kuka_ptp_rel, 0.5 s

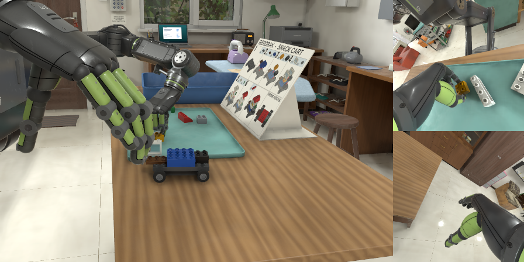R joints 139 88 -105 111 89 -87 23, 402 -423 1046, 1 0 -100, 100 0 1, 96, tips 15 -12 123, 21 106 124, 4 106 125, -13 107 122, -28 104 102. L joints 89 62 -98 98 126 -86 -99, 373 262 826, 0 -1 -100, 66 75 0, 17, tips 15 -23 124, 15 -66 126, 6 -44 74, -10 -40 66, -21 -39 59. Torso joints 309. Base. Camera 528 -783 1180, -4 95 -31, 100 4 2

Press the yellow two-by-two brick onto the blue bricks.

L: PTP_REL {A1 4.17, A2 0.60, A3 3.55, A4 1.12, A5 2.92, A6 -3.64, A7 6.55}
L: GRIP(0.9)
L: SET_thumb({thumb_x 2.0, thumb_y -15.5, thumb_z -3.8})
L: SET_index({index_x 3.0, index_y 14.0, index_z -5.4})
L: SET_middle({middle_x 0.4, middle_y -0.6, middle_z -4.3})
L: SET_ring({ring_x 0.1, ring_y -0.4, ring_z -4.8})
L: SET_little({little_x -0.2, little_y 0.5, little_z -2.3})
